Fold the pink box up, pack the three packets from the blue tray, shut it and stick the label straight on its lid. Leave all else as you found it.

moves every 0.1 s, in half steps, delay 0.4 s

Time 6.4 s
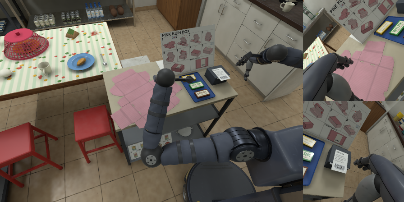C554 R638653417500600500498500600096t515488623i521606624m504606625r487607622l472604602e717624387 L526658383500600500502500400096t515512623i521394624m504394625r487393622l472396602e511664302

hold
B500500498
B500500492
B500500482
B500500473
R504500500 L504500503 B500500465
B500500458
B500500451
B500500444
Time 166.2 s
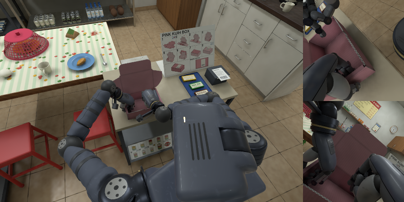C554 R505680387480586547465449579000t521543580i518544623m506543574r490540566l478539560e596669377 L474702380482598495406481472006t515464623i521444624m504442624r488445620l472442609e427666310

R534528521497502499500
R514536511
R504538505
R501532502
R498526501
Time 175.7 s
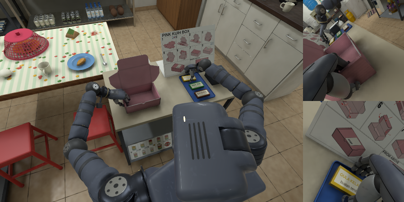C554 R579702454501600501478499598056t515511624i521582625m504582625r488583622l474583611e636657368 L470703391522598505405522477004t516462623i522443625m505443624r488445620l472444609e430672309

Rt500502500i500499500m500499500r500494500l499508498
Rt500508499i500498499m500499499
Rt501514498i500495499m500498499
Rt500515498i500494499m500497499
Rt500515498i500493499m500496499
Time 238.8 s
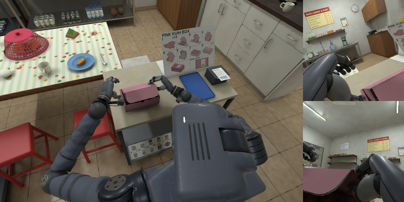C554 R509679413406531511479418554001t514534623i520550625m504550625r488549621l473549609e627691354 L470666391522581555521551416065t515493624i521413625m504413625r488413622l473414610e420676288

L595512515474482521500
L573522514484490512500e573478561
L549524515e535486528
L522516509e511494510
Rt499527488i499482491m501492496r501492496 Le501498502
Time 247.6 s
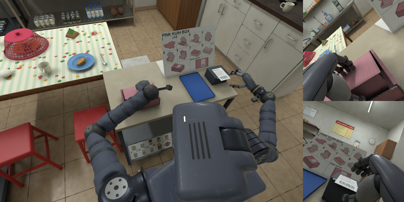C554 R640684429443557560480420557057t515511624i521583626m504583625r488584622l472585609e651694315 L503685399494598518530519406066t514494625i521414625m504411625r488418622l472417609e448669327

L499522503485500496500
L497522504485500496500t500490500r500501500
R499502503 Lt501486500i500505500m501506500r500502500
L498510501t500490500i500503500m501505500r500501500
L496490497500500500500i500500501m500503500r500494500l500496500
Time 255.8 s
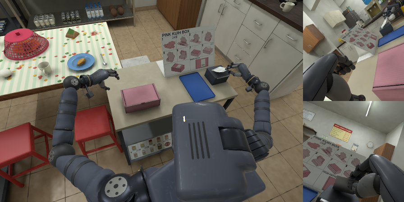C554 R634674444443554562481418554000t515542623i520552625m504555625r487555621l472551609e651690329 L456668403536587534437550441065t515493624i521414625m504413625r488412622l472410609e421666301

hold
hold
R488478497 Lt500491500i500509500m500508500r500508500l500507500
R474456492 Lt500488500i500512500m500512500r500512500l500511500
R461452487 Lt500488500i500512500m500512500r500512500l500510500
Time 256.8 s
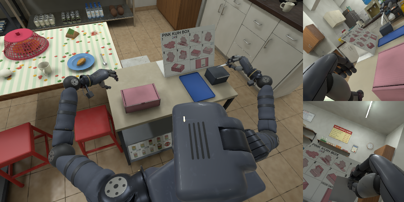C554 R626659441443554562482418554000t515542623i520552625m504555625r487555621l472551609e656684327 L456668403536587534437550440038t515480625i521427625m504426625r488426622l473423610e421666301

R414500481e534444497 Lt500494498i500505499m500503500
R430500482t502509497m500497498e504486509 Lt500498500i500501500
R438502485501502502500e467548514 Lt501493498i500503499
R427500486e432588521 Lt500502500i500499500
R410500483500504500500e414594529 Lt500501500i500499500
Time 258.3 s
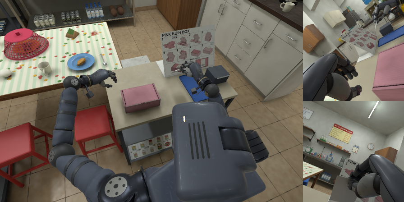C554 R550659424448554566487418556000t515542623i520552625m504554625r487555621l472551609e616709335 L456668403536587534437550440021t515471624i521436625m504435625r488434622l473432610e421666301

R404498461e463492520
R402500462e466488527
R402502462e466484531
R402502462e464480537
R411508467e468478535
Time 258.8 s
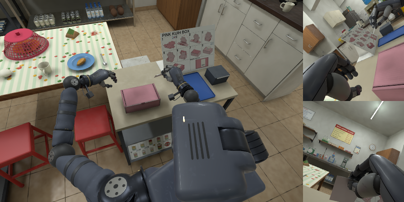C554 R522659413449554567487418556000t515542623i520552625m504554625r487555621l472551609e596712336 L456668403536587534437550440021t515471624i521436625m504435625r488434622l473432610e421666301

R426520475e479480530
R453532485e501486522
R482544495e523494511
R499544494e529502500
R506538484497500499500
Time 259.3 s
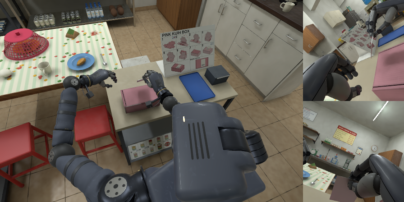C554 R498661404449554567487418556000t515542623i520552625m504554625r487555621l472551609e587707345 L455668403536587534437550440021t515471624i521436625m504435625r488434622l473432610e421666301

R506530475495500498500
R505528473492500497500
R506528475490500498500
R507528477489498496500
R504530480489500496500
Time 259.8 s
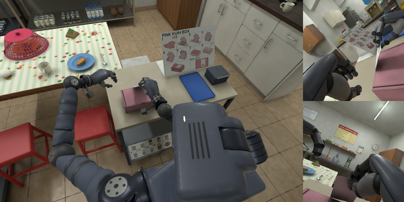C554 R496672400449555566487419558000t515542623i520552625m504554625r487555621l472551609e592708343 L456668403536587534437550440021t515471624i521436625m504435625r488434622l473432610e421666301

R503532483488500499500
R504524489490500498500t501508497
R503510496
hold
hold
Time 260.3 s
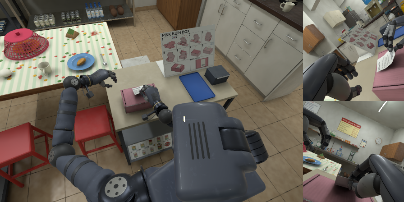C554 R497680394451563560485426565000t515542623i520552625m504554625r487555621l472551609e593711338 L456668403536587534437550441021t515471624i521436625m504435625r488434622l473432610e421666301

hold
hold
hold
L501498497
hold
hold
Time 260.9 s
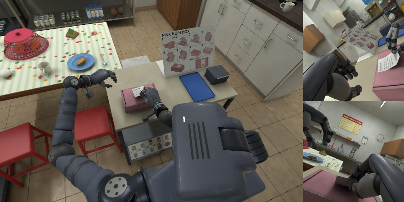C554 R497681394451564559484427567000t515541623i520552625m504554625r487555621l472551609e593711338 L456668403536587534437550441021t515471624i521436625m504435625r488434622l473432610e421666301

Re504496505 L505500502
R500500500500502500500e502494510 L521506508
R498500501500504500500e498494510 L542512513500502500500
R497502499500506500500e494496512 L561518522
R497500499500506500500e494496512 L575520527
R498500501500506500500e491498504 L582522528
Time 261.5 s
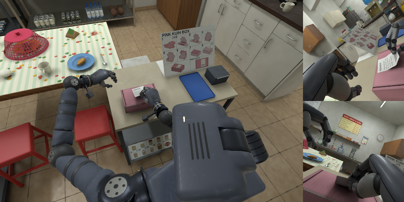C554 R497681394451564559484427567000t515541623i520552625m504554625r487555621l472551609e594710339 L456668403536587534437550440021t515471624i521436625m504435625r488434622l473432610e421666301

R497498499500506500500e488500499 L582522528
L579522527500502500500
L574520525
L560516520
R500500500 L544512513
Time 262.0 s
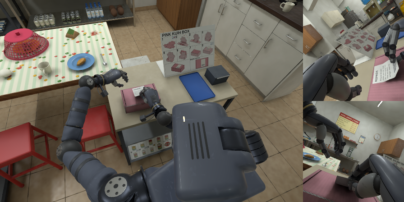C554 R497681394454564561488427567000t515541623i520551625m504554625r487555621l472551609e592710340 L473673409537587534437550441021t515471624i521436625m504435625r488434622l473432610e426669307

L523506507
hold
hold
hold
L499518498
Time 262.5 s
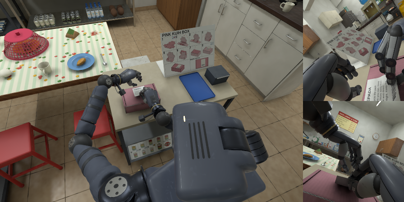C554 R497681394455564562489427567000t515541623i520551625m504554625r487555621l472551609e591710340 L491678415537587533436550442021t515471624i521436625m504435625r488434622l473432610e434672315

L500536500
L500534500
L500522500
L500516500
L500514500e498500496
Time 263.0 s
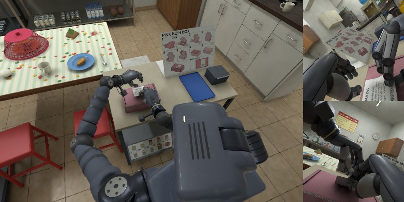C554 R497681394455564562489427567000t515541623i520551625m504554625r487555621l472551609e591710340 L491682415537587533436550442021t515471624i521436625m504435625r488434622l473432610e435674314

hold
L500510500
Lt499504501
hold
Rt501506498i500493497m500498499 Lt499506501
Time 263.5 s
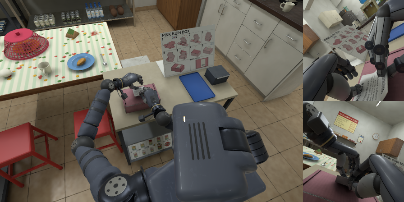C554 R497681393455564562489427567000t515541623i520552625m504554625r487555621l472551609e591709340 L491685415537587534436550442018t515468624i521436625m504435625r488434622l473432610e435675313

Rt500502500i500497499m500499500
Rt500499500i500501500m500501500r500501500l500501500 Lt499507501
Rt500498500i500502500m500502500r500503500l500503500
Rt500497500i500504500m500504500r500504500l500504500 Lt499508501
Rt500495500i500505500m500505500r500505500l500505500 Lt499508502
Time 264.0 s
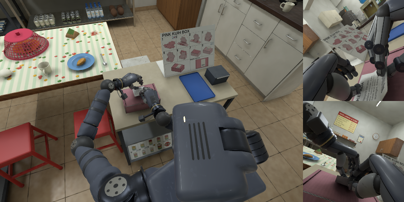C554 R497681393455564562489427567000t515541623i521552625m504554625r487555621l472551609e591710340 L491685415537587534436550442018t515468624i521436625m504435625r488434622l473432610e435675313

Rt500487500i500513500m500510500r500510501l500514500 Lt499509502
Rt501485500r500507501
Rt501486500m500506501r500505501 Lt499509502
Rt502490500l500505500 Lt499510502
hold
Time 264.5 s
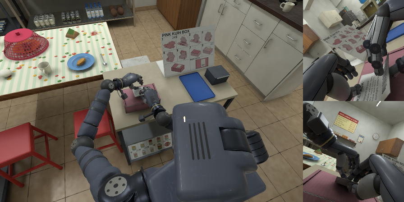C554 R497681393455564562489427567010t514535624i521558625m504560625r487562621l472558609e591710340 L491685415537587534436550442019t515469624i521436625m504435625r488434622l473432610e435675314

Lt499510502
Rt503498501 Lt499510502
Rt503500501 Lt499511502
R500500496t503501501
R505500482t501504500
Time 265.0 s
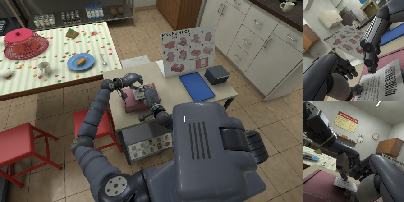C554 R497681394455564562489427567031t514521624i521566625m503566626r487567622l472569609e591709340 L491685415537586534436550442019t515470624i521436625m504435625r488434622l473432610e435675314

R511500466t499506500 Lt499511502
R512500459 Lt499512502
R511504457500502496500
R506514457498502486500e494508487
R505526458495502476500e486504493
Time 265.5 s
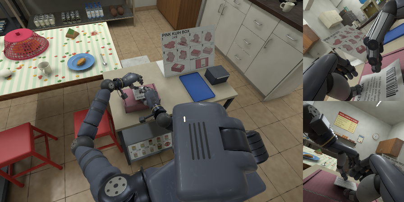C554 R498681390455564562489427567028t516523624i521566625m503566626r487567622l472569609e592711338 L492685415537586534436550442020t515470624i521436625m504435625r488434622l473432610e435675314

R502532462494504469500
R501536464494504469500 Lt499513501
R498540481494502478500
R496542500496502486500
R494540512 Lt499513502
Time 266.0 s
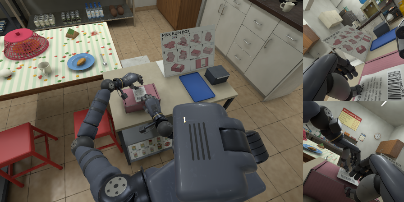C554 R500685379465570562481430569025t516527624i521566625m504566626r487567622l472569609e591713334 L492685415537586534436550442020t515470624i521436625m504435625r488434622l473432610e435675314

R492536517 L499512498
R494522520 L504512485
R495508518e504494514 L508512470
R496502511 L510514460t502513502
Rm501503500r500502500 L510514460
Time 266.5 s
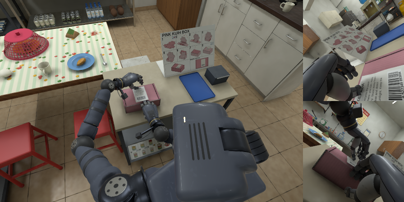C554 R500697377477577560472436571025t516527624i521566625m504566626r487567622l472569609e590714331 L492685415537586534436550442021t515471624i521436625m504435625r488434622l473432610e435675314

L512514464t504512501
Rm501504501r500503500 L513514463t505512501
Rm500504501 L513514461t506511501
Rm500505502r500504501 L513514461t506510502
L512514464t505509502
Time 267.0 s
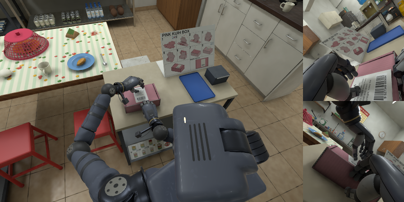C554 R499698379477576560473435571024t516526624i521566625m504564624r487565621l472569609e590713333 L494685406537586534436550442022t512472624i521436625m504435625r488434622l473432610e431677307

L513514463t504508502
Rm499505502 L512514464
R501500502r500504501 L511508466
R509492487 L508488479t503508501
R522484476m500505501 L502466490
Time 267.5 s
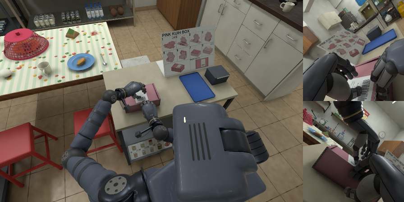C554 R499698379477576560473435571025t516526624i521566625m504565625r488566621l472569609e590713333 L497686397537586534436550442023t515473625i521436625m504435625r488434622l473432610e428678302

R547476491m500500499r500499500 L491448495t499500500
R570468518m500497499r500498499 L477442489t497493499
R581466537r500497499e571484528 L453448480t497492499e469466477
R585466544e579476531 L429460472t498494499
R584466547r500499500e582472528 L416464467
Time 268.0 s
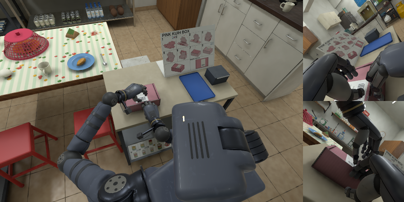C554 R505695376477577560472436571027t516527624i521566625m504570626r488570622l472569609e594714332 L498679391537587533436550442030t518480626i521436625m504435625r488434622l473432610e425676299

R583466545e584468523 L414466463
R586466546e587462521 L414466463
R586466546e592454516 L415468465
R586466546e593448509 L416468467
R580468542e590444504 L420468467
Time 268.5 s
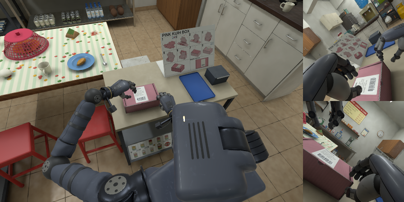C554 R528685388477577560472436571025t516526624i521566625m504567626r488567621l472569609e615707339 L479668383537586534436550442022t515472625i521436625m504435625r488434622l473432610e416668288

R565474534 L434474473
R548482526 L451482481
R527492516 L473492490
R509498505
L501500502501500502500
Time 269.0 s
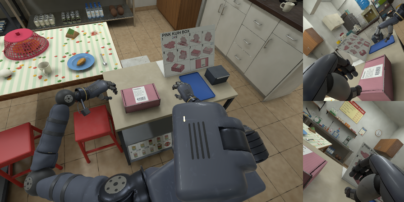C554 R549677399476577560472436571025t516526624i521566625m504567626r488567622l472569609e639693341 L458659374537586534436550442022t515472625i521436625m504435625r488434622l473432610e410663276

hold
hold
R500500500
L511504508
L527512525
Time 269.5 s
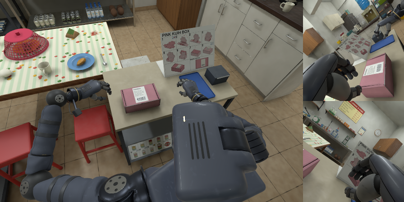C554 R553675401477577560472436572025t516526624i521566625m504567626r488567622l472569609e642690341 L454658373537587534436550442022t515472625i521436625m504435625r488434622l473432610e410662274

L546522542
L561530555
L571532562
L572532563
L571532562
L571532562
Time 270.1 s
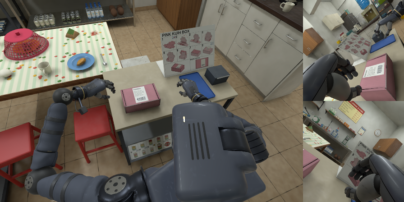C554 R553675401477577560472436572025t516526624i521566625m504567626r488567622l472569609e642690341 L461661380537587534436550442022t515472625i521436625m504435625r488434622l473432610e413665284

L572532563e541512563
L572532563500500500500e542508562
L564532556e543510553
L552534544e538514539
L534538530502500499500e528516522
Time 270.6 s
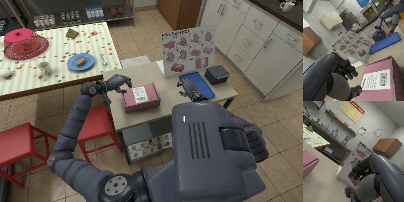C554 R553675401477577560472436572025t516526624i521566625m504567626r488567622l472569609e642690341 L481670397537587533436550442022t515472625i521436625m504435625r488434622l473432610e423670302

L516544515
L504540505
L498530501
L500520500
L500516500
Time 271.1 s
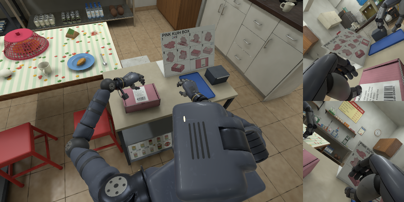C554 R553676401477577560472436572025t516526624i521566625m504567626r488567622l472569609e642691341 L495679409537587533435550442022t515472625i521436625m504435625r488434622l473432610e432673311

L500516500t500501500
hold
L502506504t500505501
L501492506t499507501
L498486514t499507502
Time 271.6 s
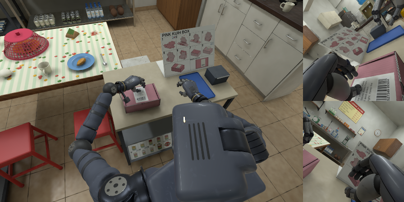C554 R553675401477577560472436571025t516526624i521566625m504567626r488567622l472569609e642691341 L495686410537586534436550442018t515469624i521436625m504435625r488434622l473432610e433676310

L494488525
L492498526t500500501
L494508516t500498499
L497512508t500498499
L499518503
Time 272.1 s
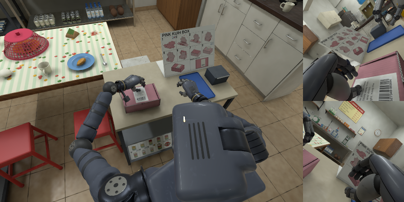C554 R553676401477577560472436572025t516526624i521566625m504567626r488567622l472569609e642691341 L495685412537587533436550442023t515473625i521436625m504435625r488434622l473432610e435675313

L499518503
Lt499503501
hold
L501512502t498506502
Lt498508502
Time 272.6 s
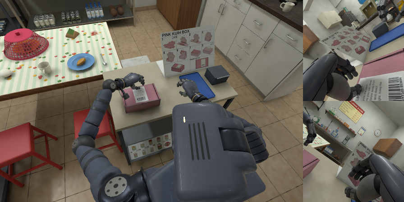C554 R553675401477577560472436571025t516526624i521566625m504567626r488567622l472569609e642691341 L494686415537586534436550442018t516469623i521436625m504435625r488434622l473432610e436675314

hold
Lt498510502
L500500500t498511503
L500478500t498512503
L496458495t498512502
L487446486t500503500
L472448469t501496499
L455458451t501494499
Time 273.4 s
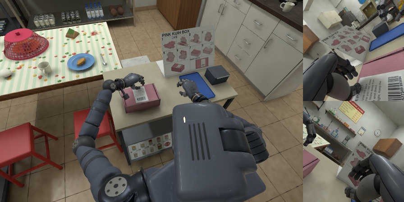C554 R553676401477577560472436572025t516526624i521566625m504567626r488567622l472569609e642691341 L494685416537587533436550442020t515470624i521436625m504435625r488434622l473432610e436675315

L440466438t501495499e448486445
L435470433e447484439
L437472432
L440472433
L438470434
